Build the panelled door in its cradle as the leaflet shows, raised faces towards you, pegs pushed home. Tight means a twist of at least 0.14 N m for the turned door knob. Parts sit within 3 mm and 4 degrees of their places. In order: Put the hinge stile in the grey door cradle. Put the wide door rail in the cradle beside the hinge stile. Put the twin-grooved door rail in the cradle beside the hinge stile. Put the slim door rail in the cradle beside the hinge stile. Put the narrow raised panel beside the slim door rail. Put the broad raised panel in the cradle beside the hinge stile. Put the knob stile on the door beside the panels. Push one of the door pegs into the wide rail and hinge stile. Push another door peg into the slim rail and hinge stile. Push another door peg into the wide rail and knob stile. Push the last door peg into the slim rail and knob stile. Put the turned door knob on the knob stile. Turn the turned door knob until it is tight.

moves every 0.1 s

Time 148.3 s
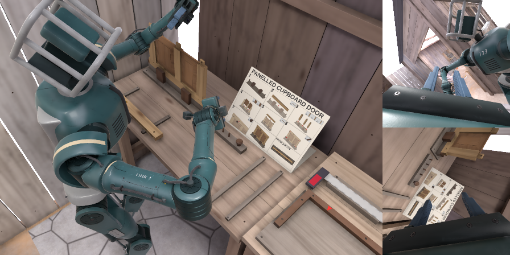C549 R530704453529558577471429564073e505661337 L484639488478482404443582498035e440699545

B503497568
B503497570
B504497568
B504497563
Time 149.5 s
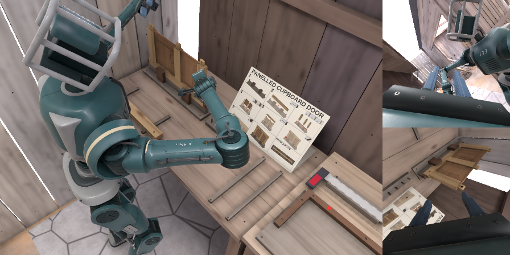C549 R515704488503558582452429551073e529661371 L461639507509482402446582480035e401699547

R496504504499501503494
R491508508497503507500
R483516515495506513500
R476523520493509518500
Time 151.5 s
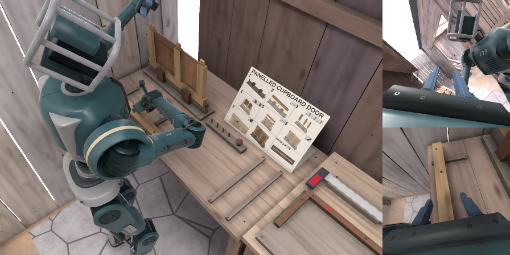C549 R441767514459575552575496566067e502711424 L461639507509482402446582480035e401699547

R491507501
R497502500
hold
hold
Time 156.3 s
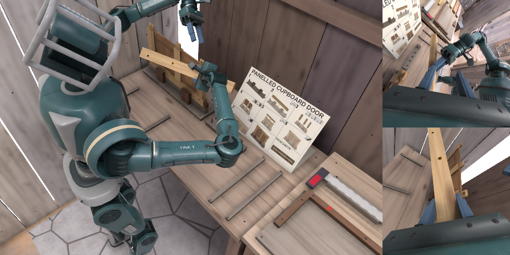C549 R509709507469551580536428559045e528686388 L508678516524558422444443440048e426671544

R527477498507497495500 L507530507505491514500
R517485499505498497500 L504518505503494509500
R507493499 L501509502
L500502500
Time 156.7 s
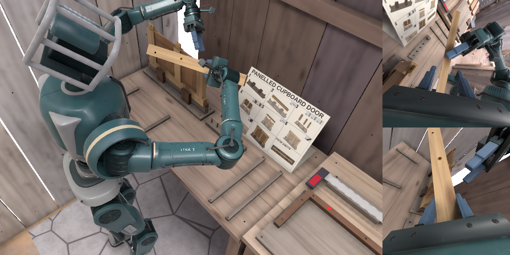C549 R519700506469546583528421555045e529687387 L511690519522567429463438431048e428672543

R500498500
R500499500501500501500
hold
hold
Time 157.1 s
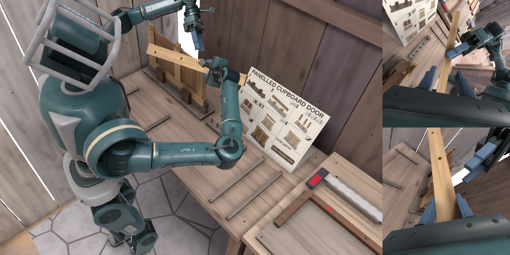C549 R519700506469546583529421554045e528687387 L511690519522567429463438431048e428672543

hold
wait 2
R500498499
hold
hold
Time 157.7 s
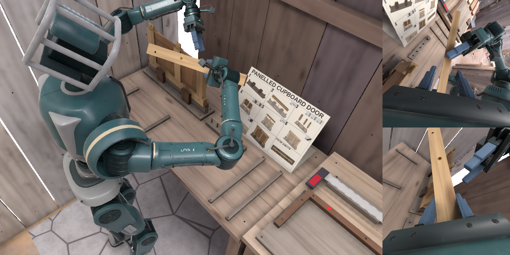C549 R519700506469546583529421554045e529687387 L511689519522567429463438431048e428672543

hold
L499503498
L497507495
L495512491
L494515489
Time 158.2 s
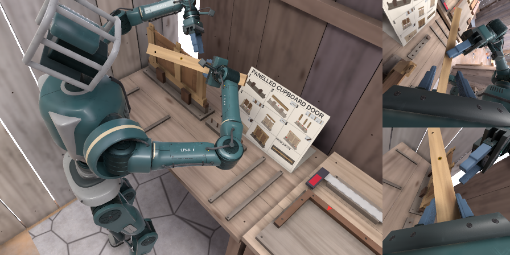C549 R519700506469546583529421554045e529687386 L510692517522567429463438431048e426673544

L493517487
L493517487
L494516489
L495513491
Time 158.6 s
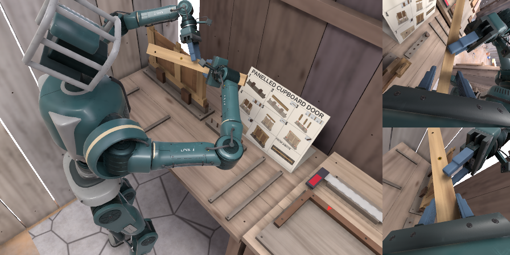C549 R519700506469546583529421554045e529687387 L507699511522567429463438431048e421677546

L496509493
L498506496
R499499500
hold
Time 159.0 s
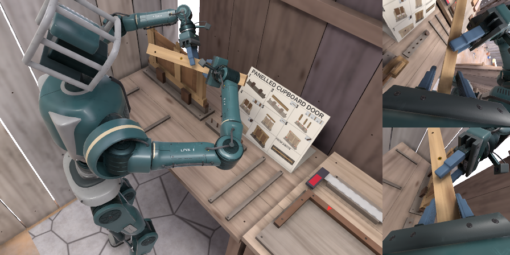C549 R519700506469546583529421554045e529687387 L506702509522567429463438431048e420679546

hold
R500499500
L500500499500500500465
hold
hold
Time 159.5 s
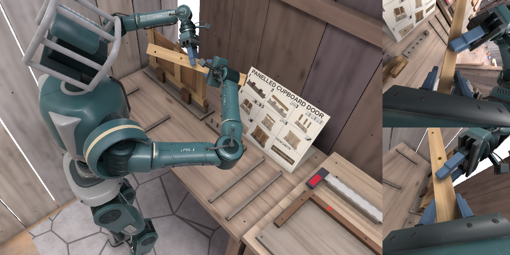C549 R519700506469546583529421554045e529687387 L506702509522567429463438431035e420679546

hold
hold
hold
hold
R500499500501501500500
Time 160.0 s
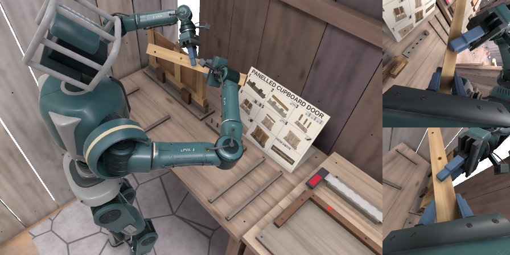C549 R519700506468546583529421554045e529687387 L506702509522567429462438431024e420679546

hold
L500499500
hold
R500500500500500500522
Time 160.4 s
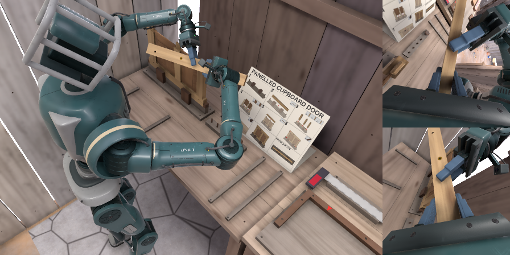C549 R519700506469545583529421554045e529687386 L506702509521567429462438431024e420679546

hold
hold
hold
R500500499
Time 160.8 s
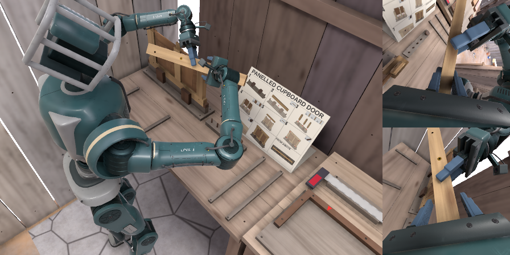C549 R519700506469546583529421554067e529687387 L506702509522567429463438431024e420679546

R498497496
R496493491
R492489480
R488487469500501500500
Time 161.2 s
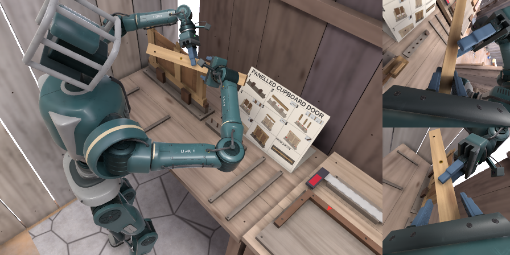C549 R518698503469546583529421554067e529686382 L506702509522567429463438431024e420679546

R485487459
R485489456499500500500
R488493463
R491497474
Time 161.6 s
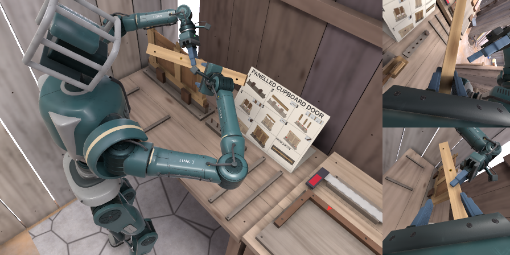C549 R512693485471546584529421554067e529683366 L506702509522567429463438431024e420679546

R495500487
hold
hold
hold
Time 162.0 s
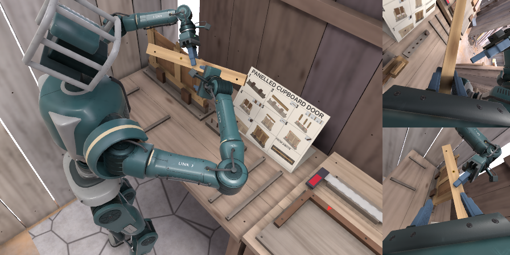C549 R510693482470546583529421554067e529683363 L506702509522567429463438431024e420679546

L497495506501501499500
L494490513503502498500
L488482526507503496500
L483475537510504494500
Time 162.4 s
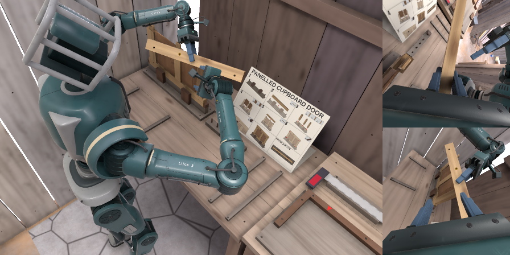C549 R510693482470546583529421554067e529683363 L503699515522570432459443429024e418677547

L480472545511505493500
L478476547512506492500
L478484547513507491500
L478492547513508490500
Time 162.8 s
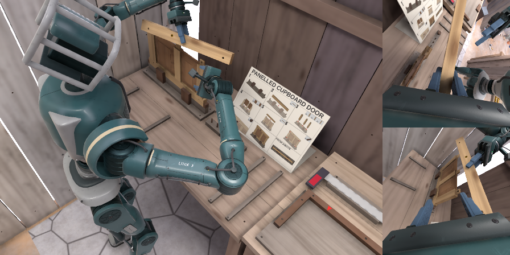C549 R510693482470546583529421554067e529683363 L495689534525578443447462425024e412671548

L477503547513510490500
L477512546513511489500
L478521544513511489500
L479526540512510489500e475507503
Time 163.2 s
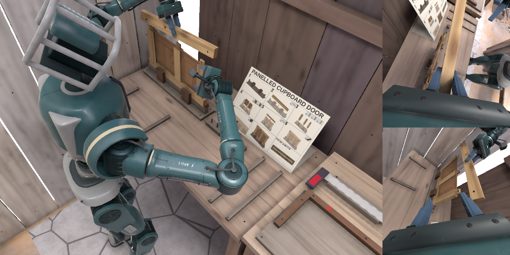C549 R510693482470546583529421554067e529683363 L485693554530584454431486429024e404672550

Re500498499 L484522530509508492500
L490513519506505495500
L496505508
L498502502502501499500
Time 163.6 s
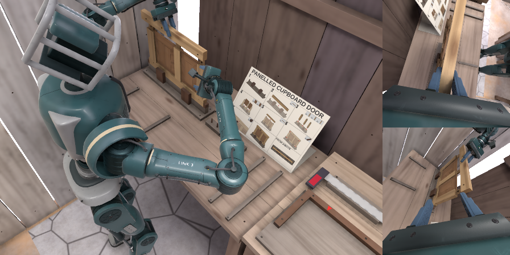C549 R510693482470546583529421554067e529682363 L480700563533585459424498435024e398673551

hold
L500499500500500500500
hold
hold
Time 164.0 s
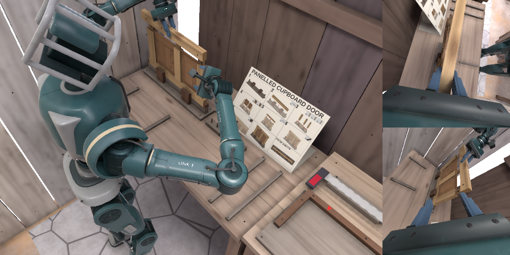C549 R510693482470546583529421554067e529682363 L480700563533585460424499435024e398673551

hold
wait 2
L502500501
L504502503
L507506506
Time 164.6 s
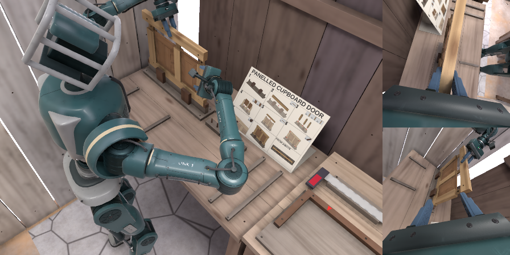C549 R510693482470546583529421554067e529682363 L481701564533585460424499435024e399673551

L508508507
L506507505
L502504502
hold
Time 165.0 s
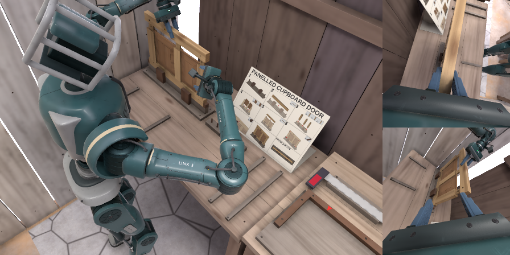C549 R510693482470546583529421554067e529682363 L483704566533585460424499435024e402674550

hold
L500499500
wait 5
L500501500
L500502500499499500500
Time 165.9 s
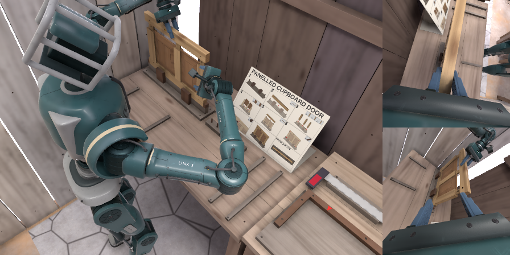C549 R510693482470546583529421554067e529682363 L483704566533585460424499435024e402674550

hold
hold
L499499500
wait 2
L500501500
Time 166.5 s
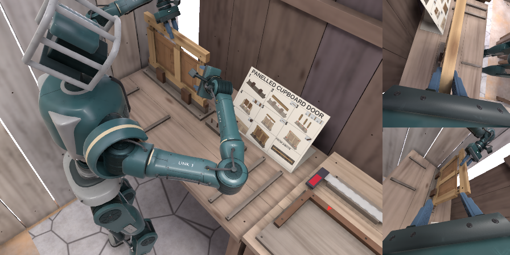C549 R510693482470546583529421554067e529682363 L483705566534585459424498435024e402674550

L500502500
L500503500
L500503500
L500503500
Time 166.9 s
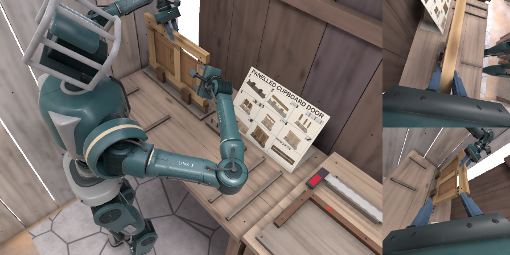C549 R510693482470546583529421554067e529682363 L483706566533585459424498435024e402675550

L500503500
L500504500500500499500
L500504500
L500503500
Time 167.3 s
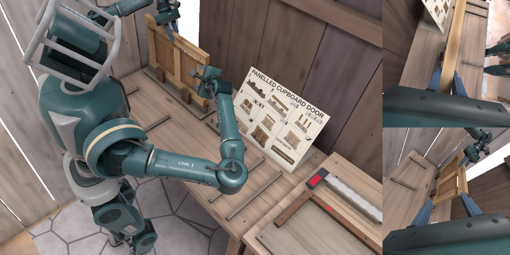C549 R510693482470546583529421554067e529682363 L483708566534585459424499435024e401676550

L500503500
L500503500
L500503500
L500503500500500500500
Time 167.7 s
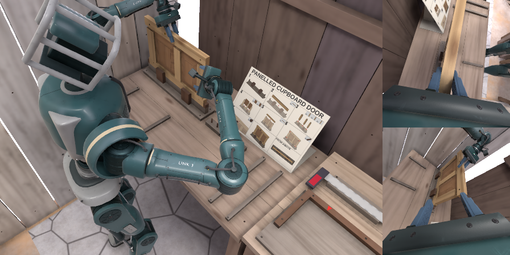C549 R510693482470546583529421554067e529682363 L483710566534585459424499435024e401676550

L500503500
L500503500
L500504500
L500504499
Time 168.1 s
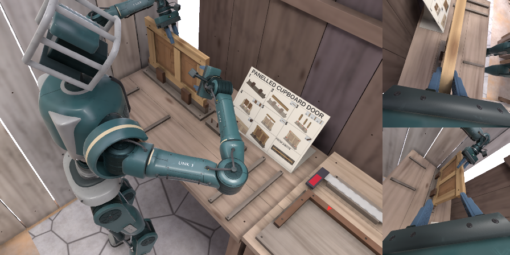C549 R510693482470546583529421554067e529682363 L484712566534585459424499435024e401677550

L500503499
L500503500
L500503500
L500503500
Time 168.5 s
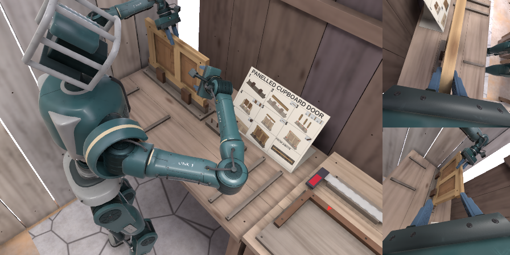C549 R510693482470546583529421554067e529682363 L483713566534585460424499435024e401677550

L500504500
L500506500
L501508500
L501509500
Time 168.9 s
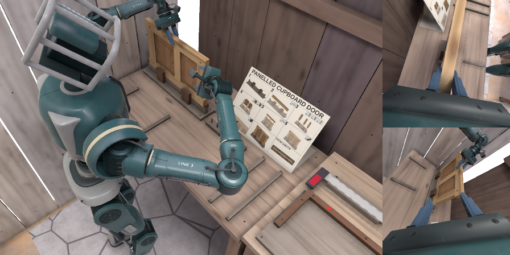C549 R510692482470546583529421554067e529682363 L483713566534585460424500435024e401677550

L501511500500500501500
hold
L501500501500500500500
hold
hold
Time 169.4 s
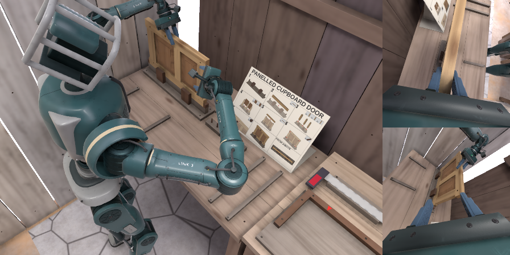C549 R510693482470546583529421554067e529682363 L484713566534585460424500435024e401677550

hold
hold
hold
L500501500500500500525
hold
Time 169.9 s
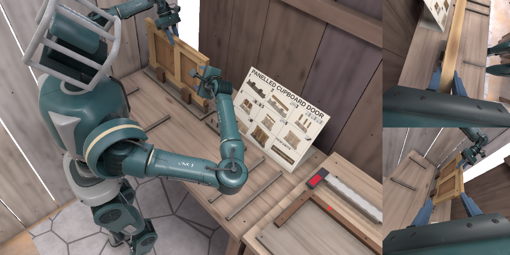C549 R510692482470546583529421554067e529682363 L484713566534585460424500435024e401677550

hold
hold
hold
hold
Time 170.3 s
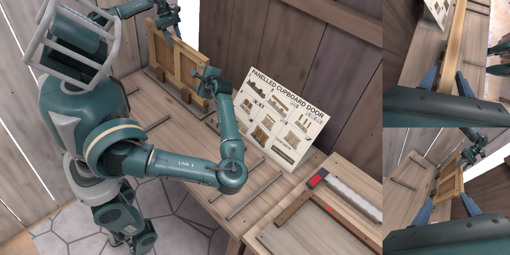C549 R510693482470546583529421554067e529682363 L484713566534585460424500435049e401678550

hold
hold
L500499500
L500494500
L499487499
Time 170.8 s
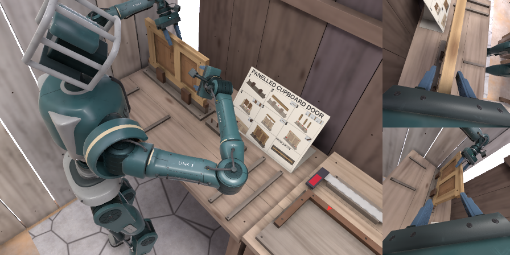C549 R510693482470546583529421554067e529682363 L484712566534585460424500435049e401677550

L495477496
L490471492500500501500
L488468490
L487471488
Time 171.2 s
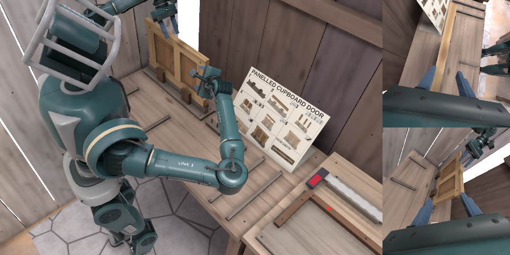C549 R510693482470546583529421554067e529682363 L480700563534585460424499435049e398674551

L487478489
L489487491
L494495495
hold
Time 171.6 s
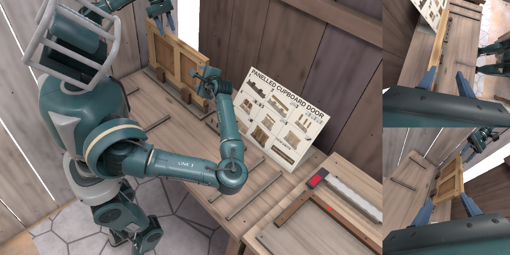C549 R510693482470546583529421554067e529682363 L476695560534585460424499435049e393672551

hold
L500500500
hold
B499496497
B498491492
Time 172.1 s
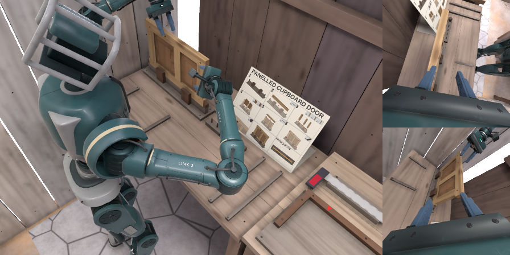C549 R510693482470546583529421554067e529682362 L476695560534585460424499435049e394672550

B497485487
B496480483
B495476480
B494472476
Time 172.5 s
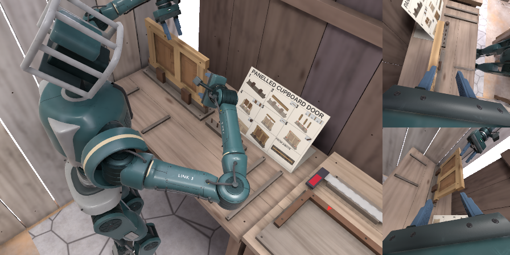C549 R516693469474546585532421553067e529682349 L486695548532585458421499439049e403672543

B493469473
B492466471
B492465469
B492463468
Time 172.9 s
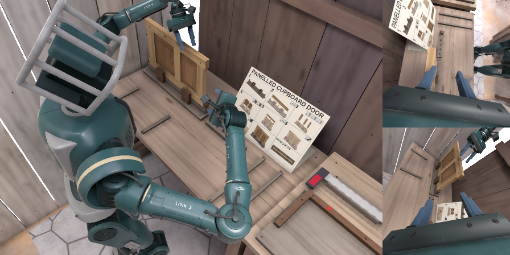C549 R524693446481546587536421550067e527682325 L501695528528585456416499446049e418672530

B492463468
B491463468
B491465469
B492466471
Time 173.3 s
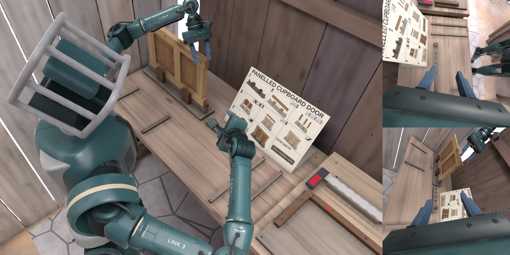C549 R531693420490546588540421546067e522682300 L515695504523585453411499454049e433672514

B494469474
B494473476
B495477479
B496481483
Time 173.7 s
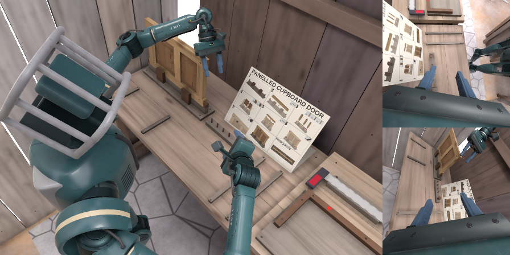C549 R535693400496546589544421543067e517682281 L525695484520585452408499460049e444672500

B497486488
B498491493
hold
hold
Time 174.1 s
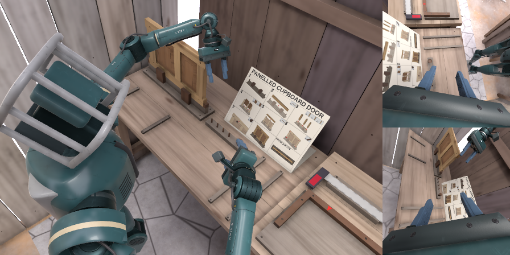C549 R536693392498546589545421542067e515682274 L528695477519585451407499462049e447672496

hold
hold
hold
hold
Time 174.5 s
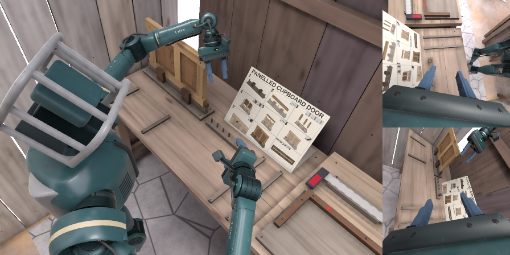C549 R536693393498546589545421542067e516682274 L528695478519585451407499462049e447672496

R500503500e500503500 L500503500e500503500
R500509500e500509500 L500509500e500509500
R500516500e500515500 L500515500e500515500
R500521500e500520500 L500521500e500520500
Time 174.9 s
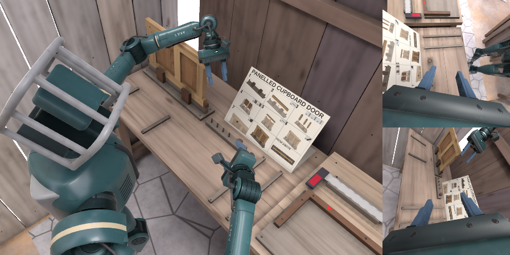C549 R536696393498546589545421542067e515686274 L528698478519585451407499462049e447676496

R500525500e500524500 L500525500e499523500
R500527500e500526500 L500528500e499525500
R500526500e500525500 L500526500e500525500
R500525500e500524500 L500525500e500524500
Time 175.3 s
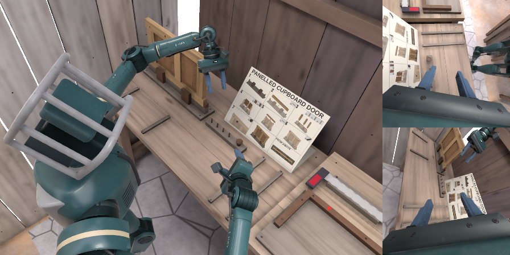C549 R536707393498546589545421542067e515696274 L528710478519585451407499462049e447686496

R500523500e500523500 L500523500e500523500
R500522500e500523500 L500522500e500523500
R500521500e500522500 L500521500e500522500
R500521500e500521500 L500521500e500521500
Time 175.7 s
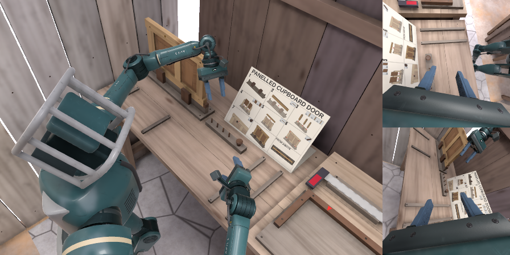C549 R536717393498546589545421542067e515706274 L528719478519585451407499462049e447696496

R500520500e500521500 L500520500e500521500
R500521500e500521500 L500521500e500521500
R500521500e500521500 L500522500e500521500
R500521500e500520500 L500520500e500520500
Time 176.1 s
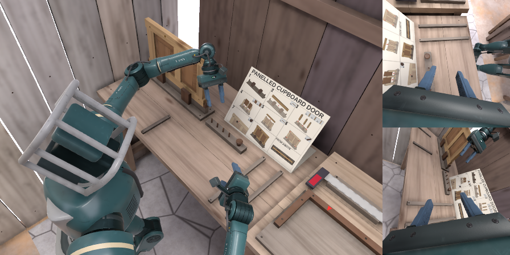C549 R536726393498546589545421542067e515715274 L528729478519585451407499462049e447705496

R500520500e500520500 L500519500e500520500
R500519500e500519500 L500518500e501520500
R500515500e501517500 L500516500e501518500
R500509500e501512501 L500510500e501513499
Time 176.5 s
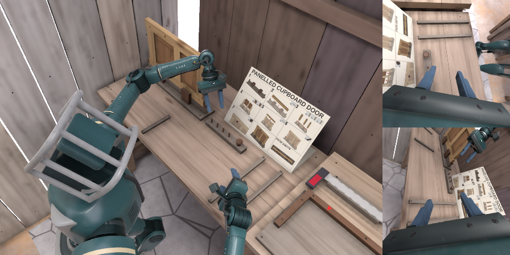C549 R536733393498546589545421542067e515723274 L528735478519585451407499462049e447713496

R500503500
hold
hold
hold
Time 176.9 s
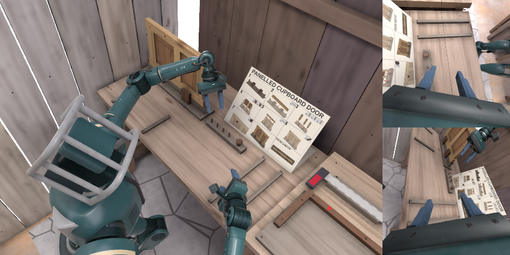C549 R536734393498546589545421542067e516724274 L528737478519585451407499462049e447714496

hold
L501506503503500501475
L501513506506499503500
L502523511510498507500
